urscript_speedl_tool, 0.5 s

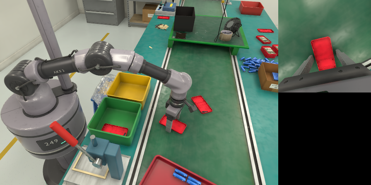R 157 723 548, 0 100 1, -56 0 -83, 83. Camera 736, -1 68 73, 100 1 0

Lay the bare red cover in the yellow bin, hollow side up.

speedl(in_tool([0.000, 0.000, 0.001, 0.00, 0.00, 0.00]), a=5)
rq_move(129)
